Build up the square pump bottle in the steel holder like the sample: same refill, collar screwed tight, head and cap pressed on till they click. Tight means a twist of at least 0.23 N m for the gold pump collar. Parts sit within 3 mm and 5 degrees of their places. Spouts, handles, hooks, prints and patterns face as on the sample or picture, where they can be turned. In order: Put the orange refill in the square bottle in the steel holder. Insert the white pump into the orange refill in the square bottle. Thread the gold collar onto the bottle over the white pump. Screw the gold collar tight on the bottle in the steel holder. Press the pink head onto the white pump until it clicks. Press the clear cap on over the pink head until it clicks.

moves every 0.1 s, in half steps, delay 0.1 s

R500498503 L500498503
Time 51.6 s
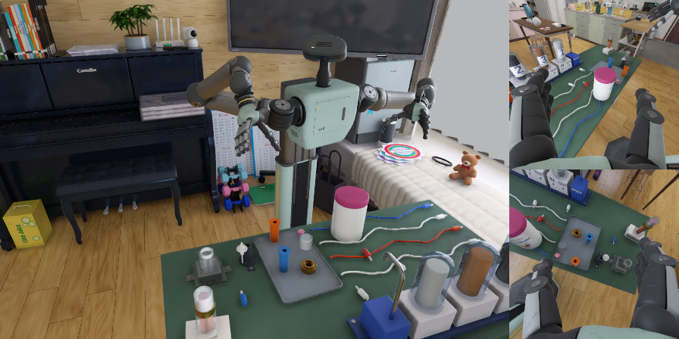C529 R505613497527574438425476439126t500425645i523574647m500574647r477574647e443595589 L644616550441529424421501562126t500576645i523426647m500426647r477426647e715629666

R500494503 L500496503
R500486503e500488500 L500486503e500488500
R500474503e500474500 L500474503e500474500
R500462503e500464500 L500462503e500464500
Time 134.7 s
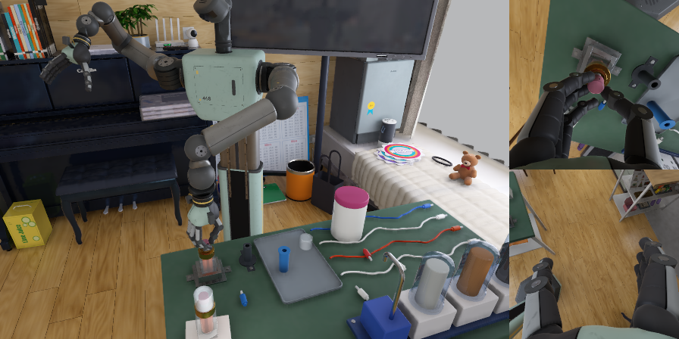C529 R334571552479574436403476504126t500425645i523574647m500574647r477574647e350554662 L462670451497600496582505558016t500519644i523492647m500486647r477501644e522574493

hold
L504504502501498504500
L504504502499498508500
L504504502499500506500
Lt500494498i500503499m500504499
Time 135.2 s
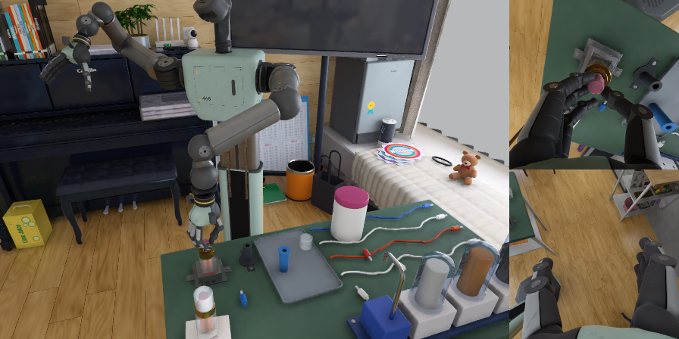C529 R334571552479574436403476504126t500425645i523574647m500574647r477574647e350554662 L462670451493600496581508558016t500519644i523492647m500486647r477501644e525574493

Lt500498500i500501500m500502500
Lt500501500i500499500m500499500
Lr500499500
Lt500501500i500499500r500498500
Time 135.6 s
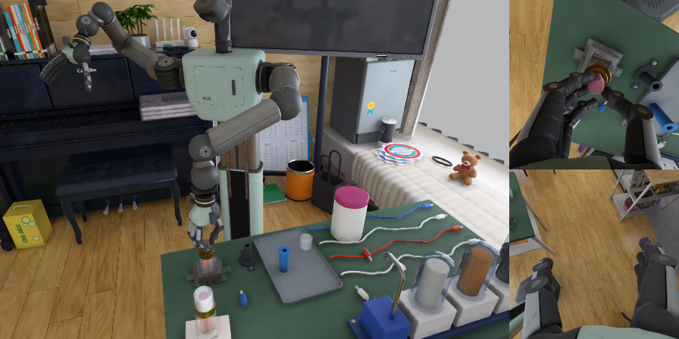C529 R334571552479574436403476504126t500425645i523574647m500574647r477574647e350554662 L462670451493600496581508558018t500520644i523491647m500485647r477501644e525574493

L504502502t500501500i500499500m500499500
Lt500504500i500496500m500497500r500496500
Lt500509501i500490500m500491500r500490501
Lt500514501i500482500m500488499r500483502
Lt500510501m500493500r500481502
L501498502t500504501i500492500r500484502
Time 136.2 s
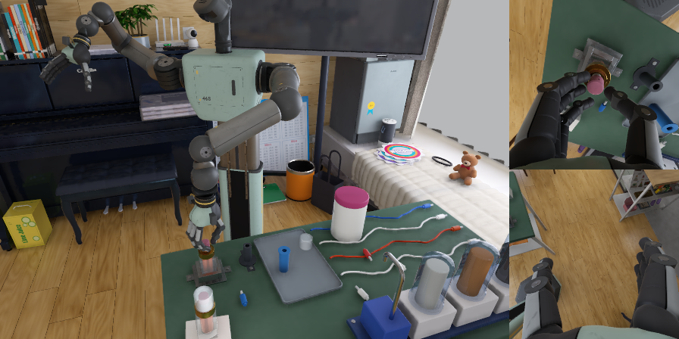C529 R334572552479574436403476504126t500425645i523574647m500574647r477574647e350554662 L462671451493600496581507558035t500529644i523479647m500476647r477489646e525574493

Lt500499500i500499500m500501500r500490500
Lr500495500
Lt500497500
Lt500497500
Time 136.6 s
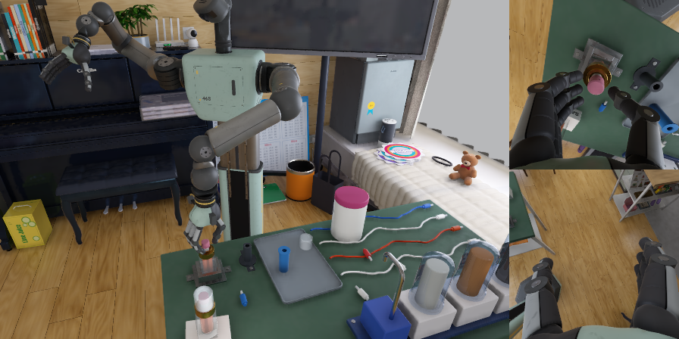C529 R334571552479574436403476504126t500425645i523574647m500574647r477574647e350554662 L462670451493600496581508558038t500531645i523475647m500475647r477477646e525574493

Lt500496500r500499500
hold
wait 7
L507486503t500504500i500496500m500496500r500496500
L515474507500504500500t500507500i500493500m500493500r500493500e514480500
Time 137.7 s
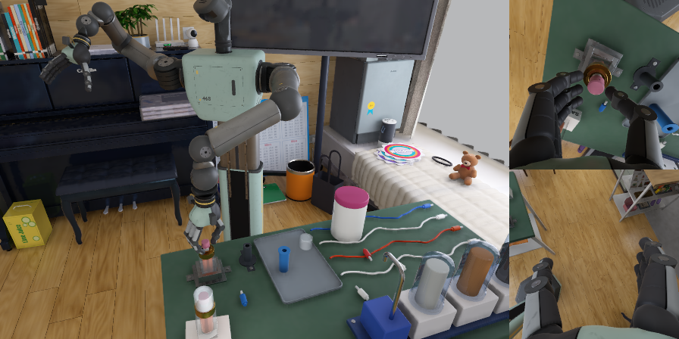C529 R334572552479574436403476504126t500425645i523574647m500574647r477574647e350554662 L463669451493600496581508558034t500527645i523475647m500475647r477475647e525574493

L539466517500510500500t500510500i500490500m500490500r500490500e536470502
L564468526500516500500t500512500i500489500m500489500r500489500
L584480534502522499500t500509500
L600494538500528497500
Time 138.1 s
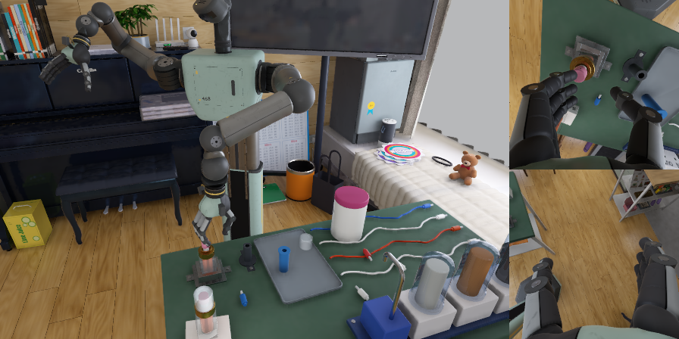C529 R334572552479574436403476504126t500425645i523574647m500574647r477574647e350554662 L472664455493600497586507550054t500536645i523465647m500465647r477465647e534569493

L602508541500528497500
L599516541503528498500e581498522
L599522541502528496500e573498525
L597526542500528497500e578500531
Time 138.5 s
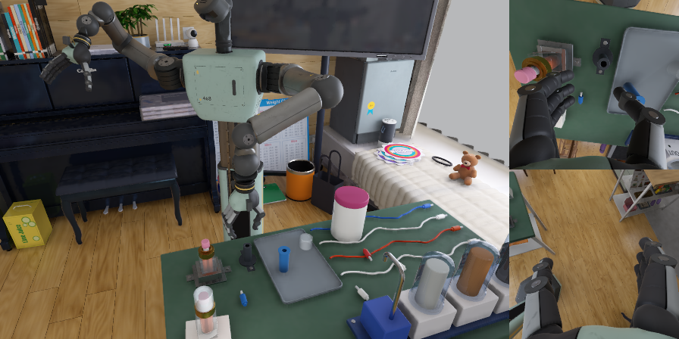C529 R334571552479574436403476504126t500425645i523574647m500574647r477574647e350554662 L494666463495600499595505530060t500540645i523462647m500462647r477462647e555567497

L596528540500526497500
L599532541500526497500
L595532539500526497500
L595536539500526497500
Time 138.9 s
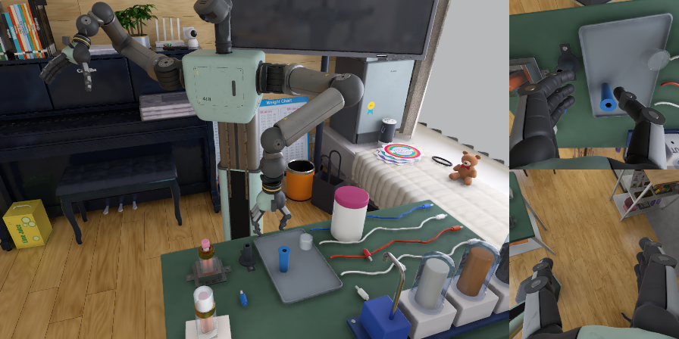C529 R334571552479574436403476504126t500425645i523574647m500574647r477574647e350554662 L518674473497600499600503508060t500540645i523462647m500462647r477462647e576569508

L592538538500526497500
L592538538500526497500e562530550
L587538537500524497500e557530550
L577536534499522498500e548524547
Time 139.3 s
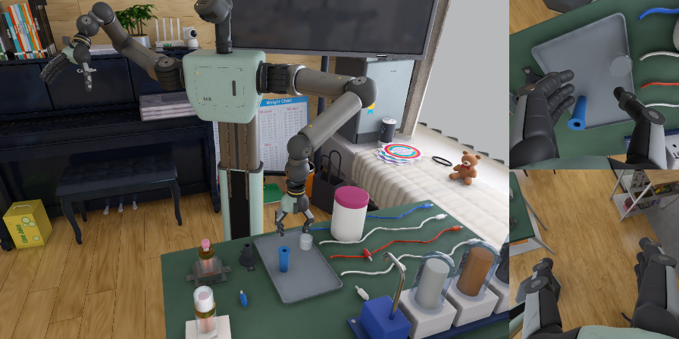C529 R334571552479574436403476504126t500425645i523574647m500574647r477574647e350554662 L535682480499600500600501491060t500540645i523462647m500462647r477462647e587573516

L556528524499516498500e532522536
L533518516499510498500e518516522
L516508509e506510508
hold
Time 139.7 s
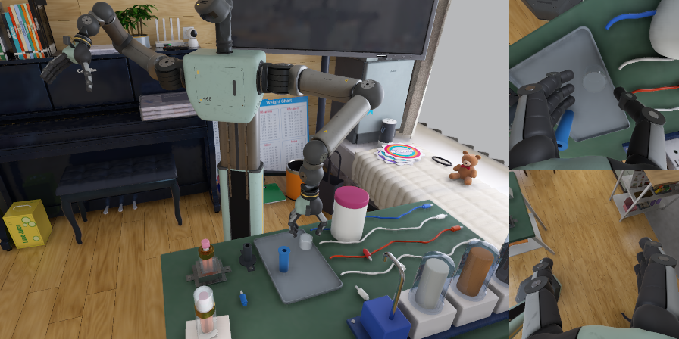C529 R335571552479574436403476504126t500425645i523574647m500574647r477574647e350554662 L546687485500600500598500480060t500540645i523462647m500462647r477462647e595578524

hold
hold
hold
hold
L501498502
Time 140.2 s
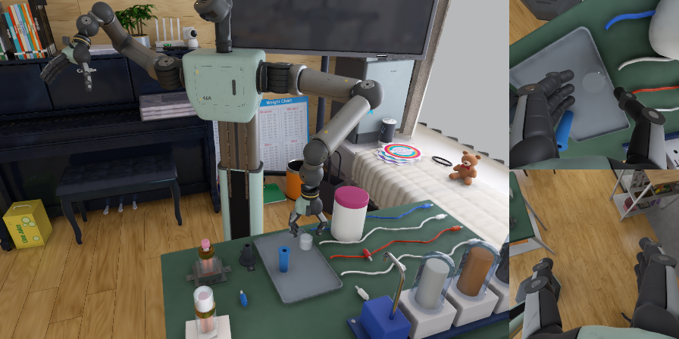C529 R334571552479574436403476504126t500425645i523574647m500574647r477574647e350554662 L546687484500600500598500480060t500540645i523462647m500462647r477462647e595578525

hold
L498498501
hold
hold
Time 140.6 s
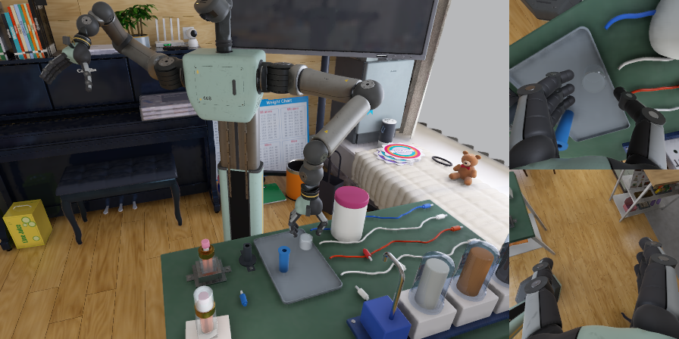C529 R334571552479574436403476504126t500425645i523574647m500574647r477574647e350554662 L546687484500600499598500480060t500540645i523462647m500462647r477462647e595578525

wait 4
L501512502
L501526502
L501536502
L501542502t500498500i500502500m500502500r500502500
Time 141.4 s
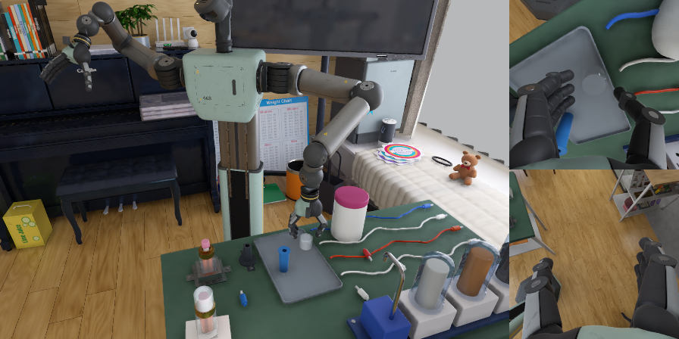C529 R334571552479574436403476504126t500425645i523574647m500574647r477574647e350554662 L546691484500600499598500480060t500540645i523462647m500462647r477462647e594580523

L501536502500500500500t500495500i500505500m500505500r500505500
L500524503t500491500i500509500m500509500r500509500
L501510502t500489500i500511500m500511500r500511500
L501502502t500488500i500512500m500512500r500512500
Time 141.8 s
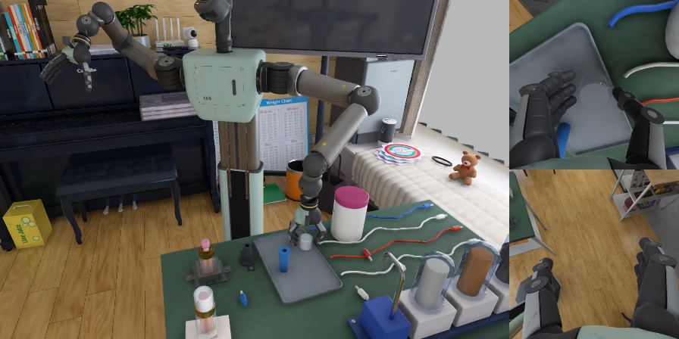C529 R334571551479574436403476504126t500425645i523574647m500574647r477574647e350554662 L546698484500600500598500480053t500536645i523466647m500466647r477466647e592582521

Lt500494500i500503500m500503500r500503500
Lt500490497i500503499m500506498r500503499
Lt500479492i500507497m500513496r500507497
Lt500471488i500513496m500519494r500513496
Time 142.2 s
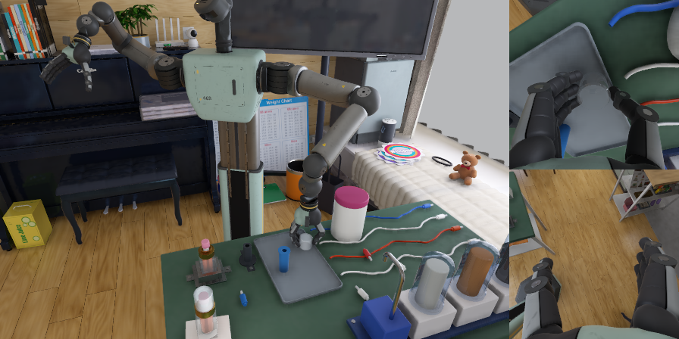C529 R334571552479574436403476504126t500425645i523574647m500574647r477574647e350554662 L546698484500600500598500480042t500529645i523475646m500469647r477475646e592582521

Lm500522493
Lt500473489i500514496m500528492r500511497
L501496502
L500486503
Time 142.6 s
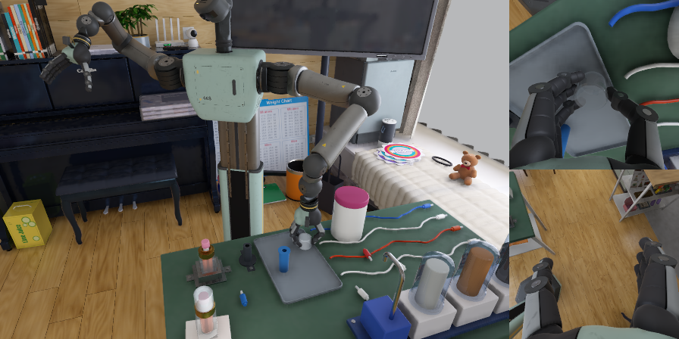C529 R334571552479574436403476504126t500425645i523574647m500574647r477574647e350554662 L546698484500600500598500480040t500525643i523478645m500468647r477481645e592582522

L496474501
L480462492
L458452485
L437446476e461478459
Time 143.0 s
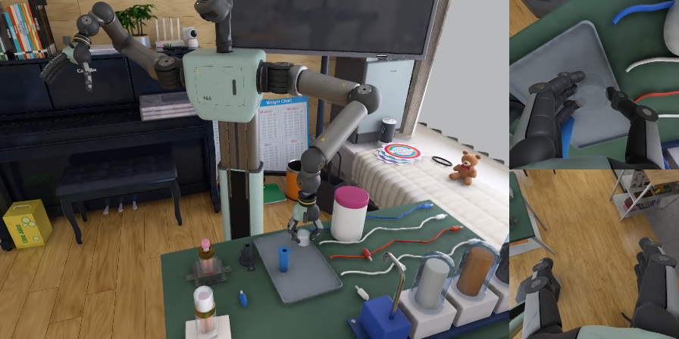C529 R335571552479574436403476504126t500425645i523574647m500574647r477574647e350554662 L541690482500600500598500480040t500525643i523478645m500468647r477481645e591580520

L423448471e450474449
L418450470
L417450468
L417452468
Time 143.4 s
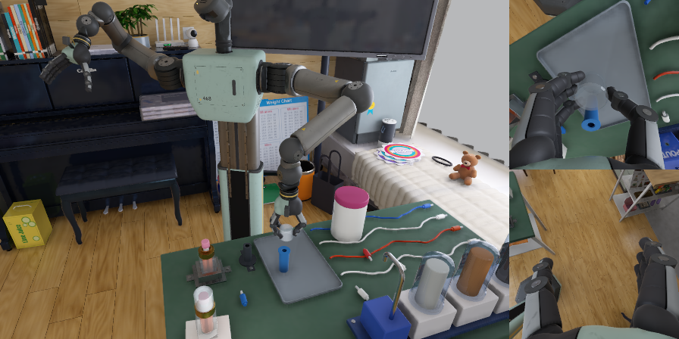C529 R334572551479574436403476504126t500425645i523574647m500574647r477574647e350554662 L525681476500600500598500480040t500525643i523478645m500468647r477481645e583576512

L417454468
L415458469
L414460467e422476462
L411460467e412468464
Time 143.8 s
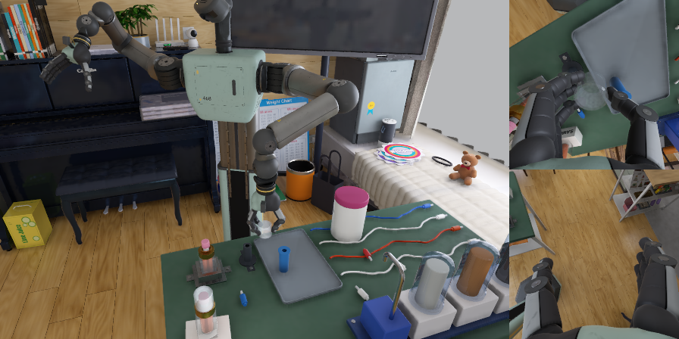C529 R334571552479574436403476504126t500425645i523574647m500574647r477574647e350554662 L507671469500600500598500480040t500525643i523478645m500468647r477481645e568572502

L413462466e409460471
L414466467
L414468467
L413474466
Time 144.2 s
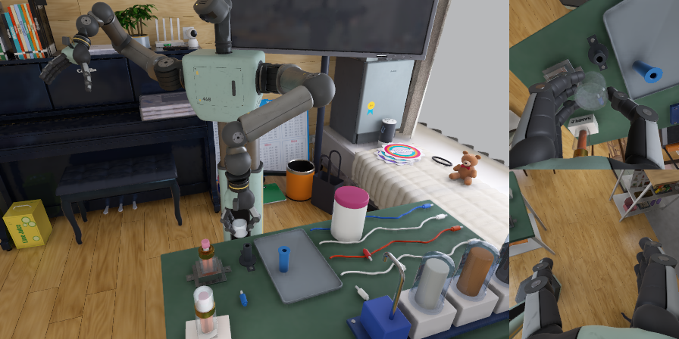C529 R334572552479574436403476504126t500425645i523574647m500574647r477574647e350554662 L487663461500600500598500480040t500525643i523478645m500468647r477481645e549565496

L413480466
L417490468
L425498472
L447504481
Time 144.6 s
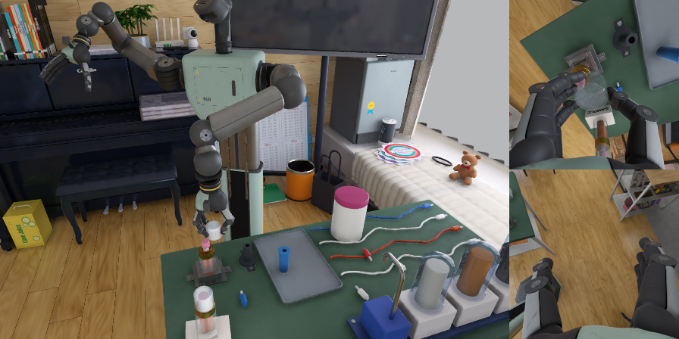C529 R334572552479574436403476505126t500425645i523574647m500574647r477574647e350554662 L467660453500600500598500480040t500525643i523478645m500468647r477481645e527565493

L470504489
L491502497
hold
hold
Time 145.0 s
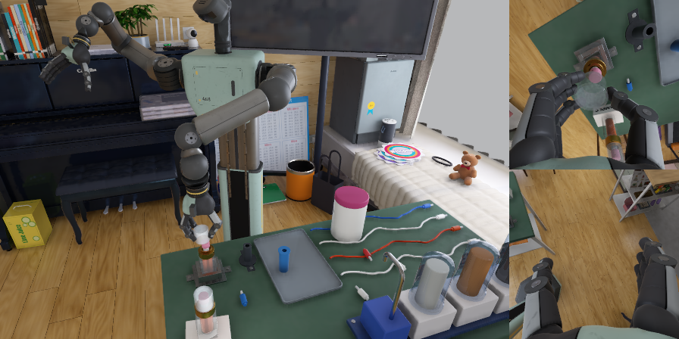C529 R334571552479574436403476504126t500425645i523574647m500574647r477574647e350554662 L461661451500600500598500480040t500525643i523478645m500468647r477481645e517567494

hold
hold
hold
hold
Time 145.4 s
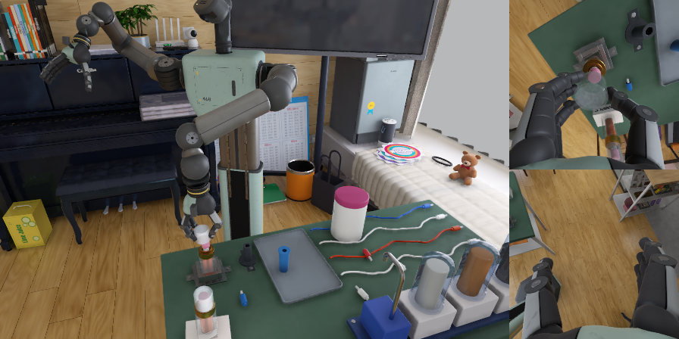C529 R334572552479574436403476504126t500425645i523574647m500574647r477574647e350554662 L461661451500600500598500480040t500525643i523478645m500468647r477481645e517567494

Lt500474490m500528491
hold
hold
hold
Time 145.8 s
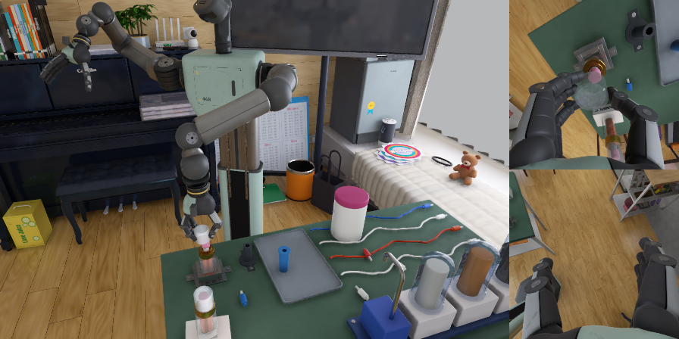C529 R334571552479574436403476504126t500425645i523574647m500574647r477574647e350554662 L461661451500600500598500480040t500526644i523478645m500469647r477481644e517567494

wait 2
L506506505502500503500
L511514509505500507500
L511524509
L509530506501498504500e506514498
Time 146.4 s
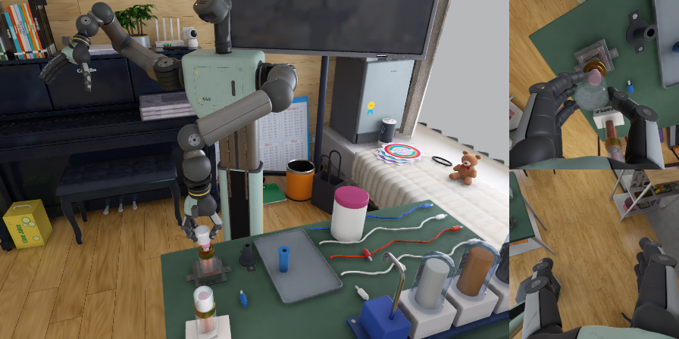C529 R334572552479574436403476504126t500425645i523574647m500574647r477574647e350554662 L461663452498600501598502480040t500526644i523479645m500469647r477481644e519568493

L503532505
L502530503500500500500
L501524502
L502518503
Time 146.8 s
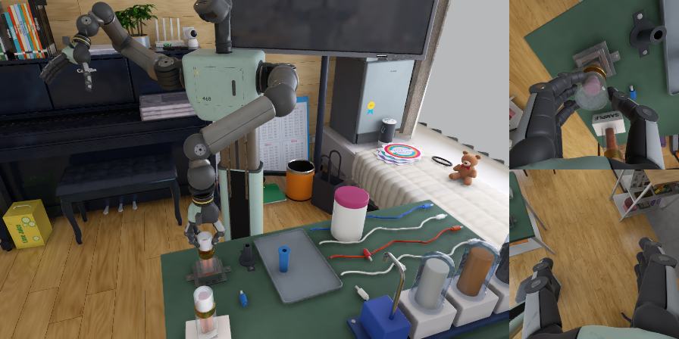C529 R334571552479574436403476504126t500425645i523574647m500574647r477574647e350554662 L462670452497600502598504481040t500526644i523479645m500469647r477481644e520572493

L504516502
L504516502
L504520502
L504526502
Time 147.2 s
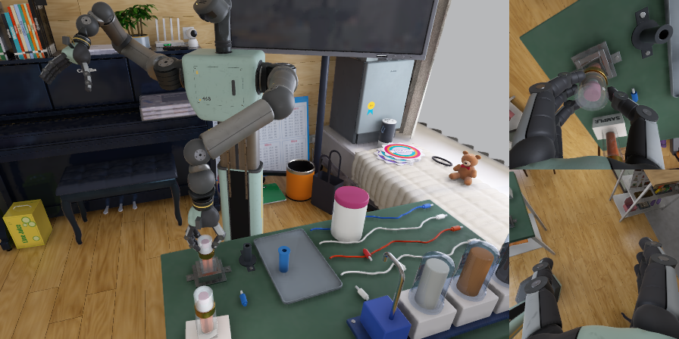C529 R334571552479574436403476504126t500425645i523574647m500574647r477574647e350554662 L462673452497600502598504480040t500526644i523479645m500469647r477481644e519574493

L503530500t500471488m500523495
L503534500
L504536502
L504534502
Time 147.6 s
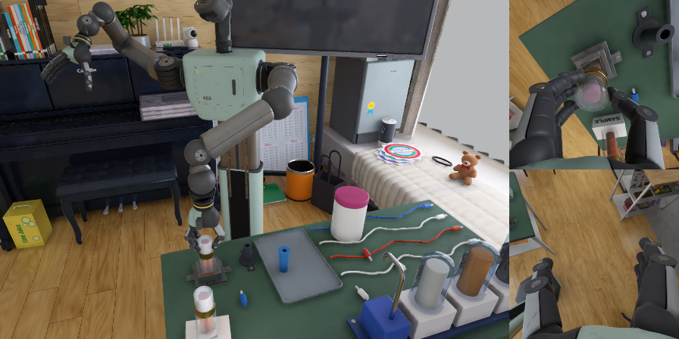C529 R334571553479574436403476505126t500425645i523574647m500574647r477574647e349554662 L462673452496600501598504481039t500526643i523479645m500469647r477482644e519575493

L504528502
L503520500
L503510500
L504502502
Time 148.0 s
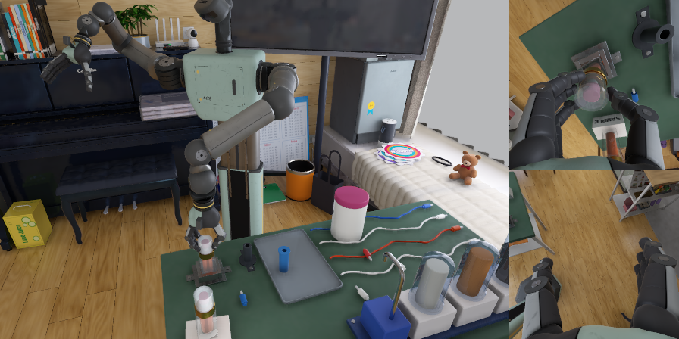C529 R334571552479574436403476504126t500425645i523574647m500574647r477574647e349554662 L462673452496600502598504480039t500525643i523478645m500468647r477481644e519574493

L501496502
L501490502
L502490503
hold
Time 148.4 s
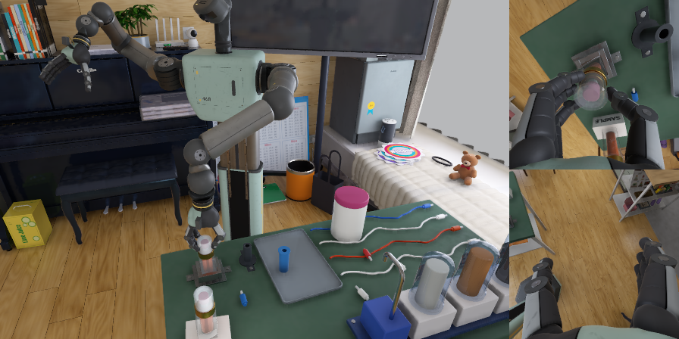C529 R334572551479574436403476504126t500425645i523574647m500574647r477574647e350554662 L462672452497600502598504480040t500525643i523478645m500468647r477481645e519574493

hold
hold
hold
hold
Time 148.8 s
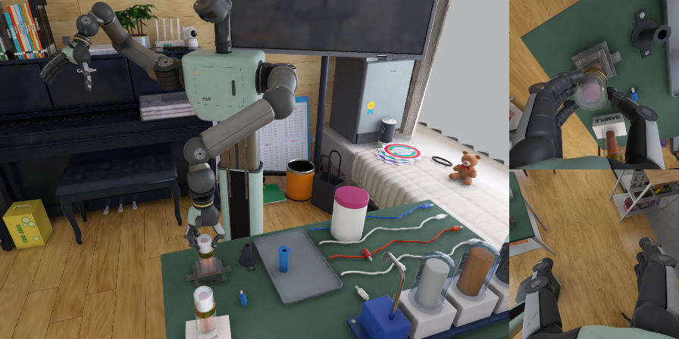C529 R334571552479574436403476505126t500425645i523574647m500574647r477574647e350554662 L462671452497600502598504480040t500525643i523478645m500468647r477480645e520573493

hold
hold
L505498504
hold
hold
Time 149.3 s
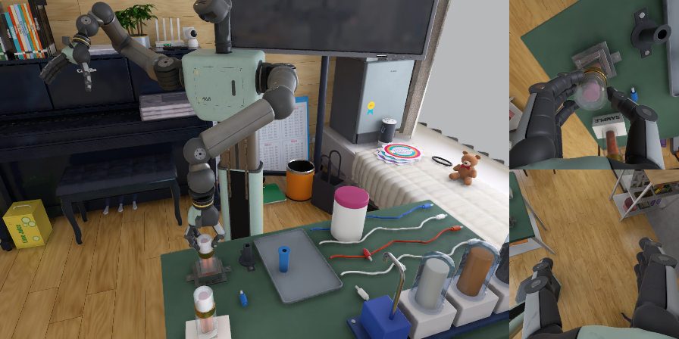C529 R334571552479574436403476504126t500425645i523574647m500574647r477574647e350554662 L462672452497600502598504480040t500525643i523478645m500468647r477480645e520573493

hold
L504500502
L504504502t500479493i500510497m500519496r500508498
L504506502t500493498i500503499m500506499r500503499
L504504502t500501500i500499500m500499500r500499500
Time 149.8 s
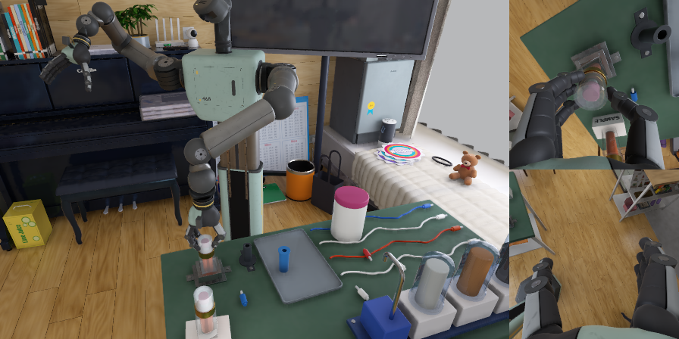C529 R334571552479574436403476504126t500425645i523574647m500574647r477574647e350554662 L462672452497600502598504480040t500525643i523478645m500468647r477480645e520574493

L502502503
Li500499500m500499500r500499500
Lt500500499i500499500m500499500r500499500
L501500502i500498500m500498500r500498500
L501488502t500505500i500493500m500495500r500492501
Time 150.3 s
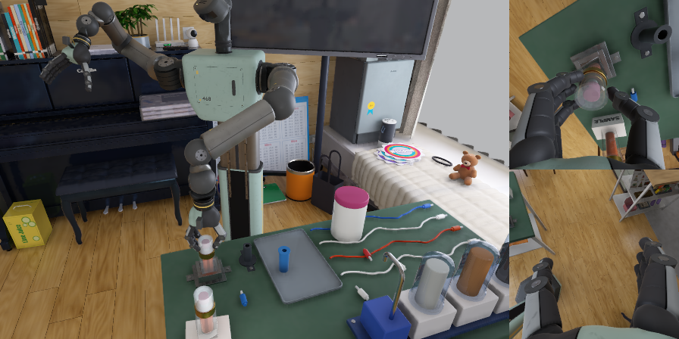C529 R334571552479574436403476504126t500425645i523574647m500574647r477574647e350554662 L462673452497600502598504480045t500528643i523476646m500465647r477479645e520574493

L502470503t500511501i500486500m500493499r500483501
L504446502t500514501i500481500m500491499r500477501
L506430508498500501500t500514501i500479500m500489499r500476500
L518432529493500505500t500513501i500487501m500489500r500486501e553456502
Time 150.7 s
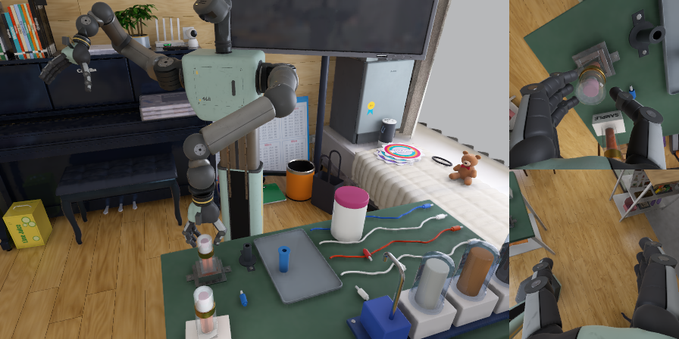C529 R334572551479574436403476504126t500425645i523574647m500574647r477574647e350554662 L462665452497600502598504480062t500538644i523461646m500458647r477461646e523568493

L528442551486500508500t500513501i500491501m500489500r500491500e589458506
L542454571478500510500t500513500i500493500m500489500r500493500e611468513
L547464584475500513500t500513500i500491500m500489500r500491500
L546470587476500514500
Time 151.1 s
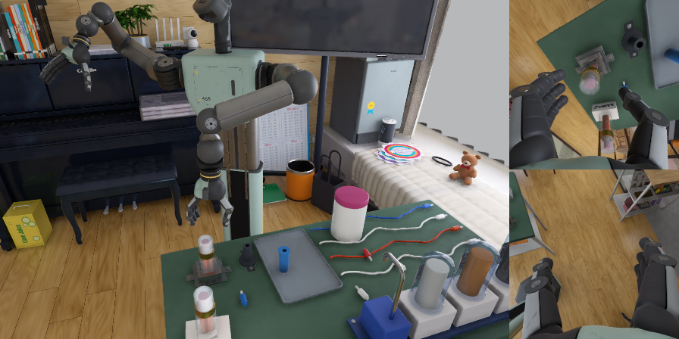C529 R334572552479574436403476504126t500425645i523574647m500574647r477574647e350554662 L468654462492599491598506480086t500550645i523450647m500446647r477449647e539562495

L542472585478502513500i500495500m500497500
L534478569482502510500
L521488544489500505500t500502500m500502500
L510494522495500503500m500503500
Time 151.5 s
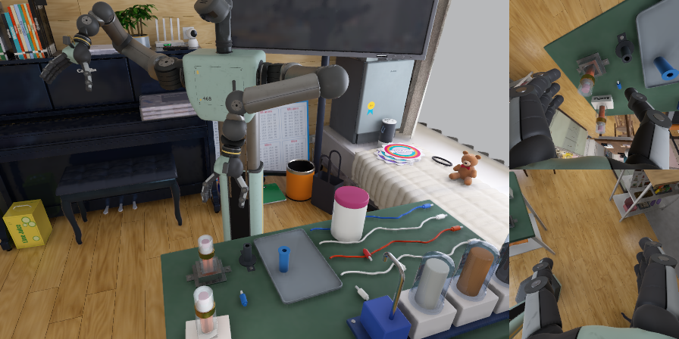C529 R334571552479574436403476504126t500425645i523574647m500574647r477574647e350554662 L477648480481594473597513478101t500558645i523443647m500439647r477442647e561560501

L504498509
hold
hold
hold
